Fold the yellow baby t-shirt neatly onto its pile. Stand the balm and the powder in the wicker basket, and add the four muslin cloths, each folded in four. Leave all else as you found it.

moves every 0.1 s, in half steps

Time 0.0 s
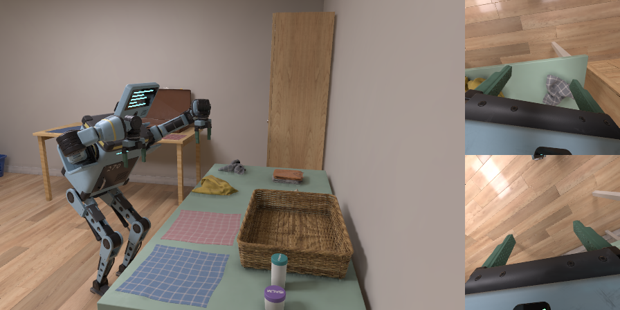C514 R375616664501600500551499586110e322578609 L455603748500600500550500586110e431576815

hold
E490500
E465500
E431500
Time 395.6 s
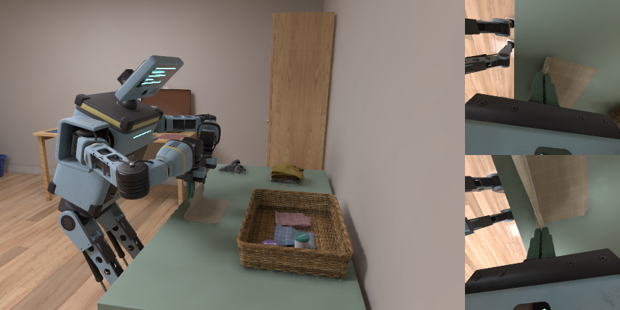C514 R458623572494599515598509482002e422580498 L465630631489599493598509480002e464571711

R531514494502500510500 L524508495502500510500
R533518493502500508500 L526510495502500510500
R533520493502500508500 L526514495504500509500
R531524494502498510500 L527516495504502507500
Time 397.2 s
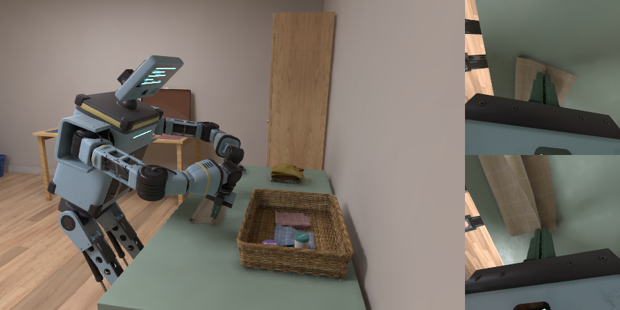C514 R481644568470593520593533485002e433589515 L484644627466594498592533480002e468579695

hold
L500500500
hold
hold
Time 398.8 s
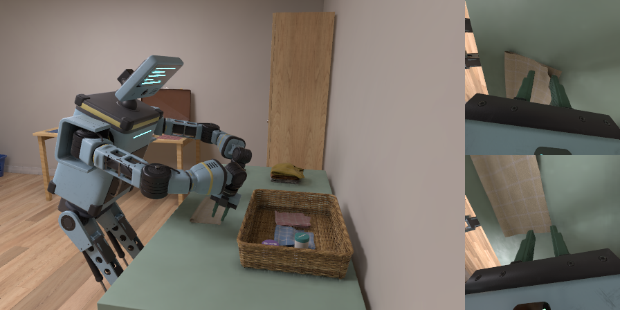C514 R486644567469593520593534485030e435588518 L492644626464593498592535480030e469580689

R514498497 L525500493
R510496498500500500508 L518496497502498498507
R505484497501492494500 L510484500502490491500
R501468496504482487514 L507468505503482485513
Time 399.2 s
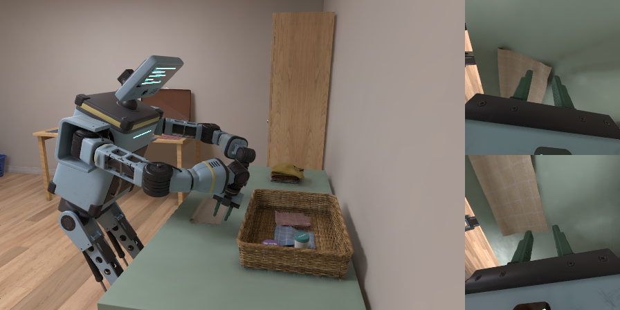C514 R488642566470594519594532487038e436587519 L496642625466594498593533483037e469579687

R499458494505478485500 L505456505502478481500e501464535
R499456496503478485504 L505454505503476483504
R502462498504476487500 L503462504502472487500
R500472498504472491504 L498472500500470490503
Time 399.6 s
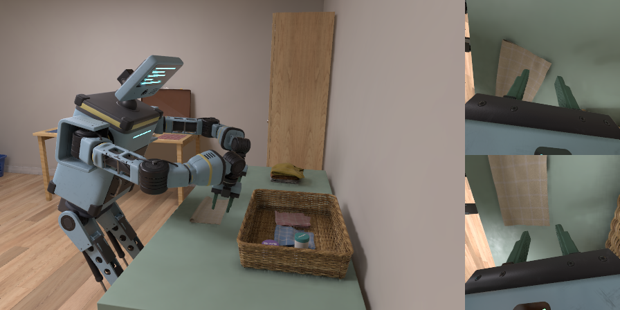C514 R488633565478596518598522504049e434583514 L497633626479598495598521501049e469572694

R498476500505470495500 L492476500500470492500
R496478501505470495504 L488476500500470492504
R494480501505470493500 L482478503500468492500
R492482502505470493504 L476482505500468492504
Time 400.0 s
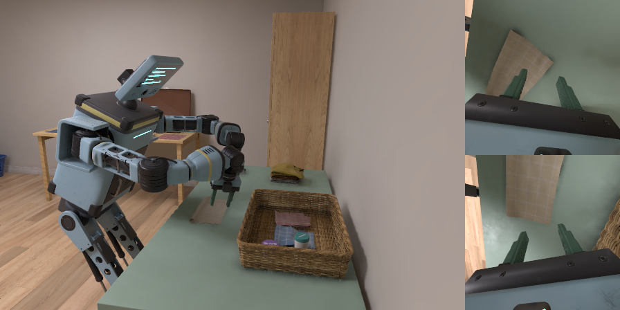C514 R487628566479596516595516526057e434580513 L495628626487599491596515524056e468570699

R492482502505470493500 L473482505500468492500e493480528
R492484502505470495504 L468484504500470492504
R490486502505470495500 L462486503500470492500
R490490502505470493503e496488491 L460490506500468492504
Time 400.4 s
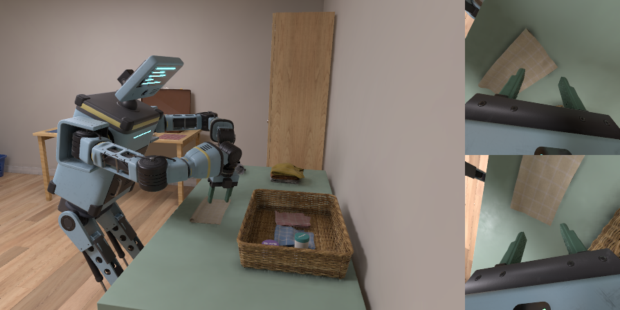C514 R485625566480597515587511547065e434579512 L488625627496599490589508546064e466566705

R488494502505470493500 L456494507501468494500
R488496502503472495500 L456496507501470494500
R492498502502484498500 L472498503501482496500
hold
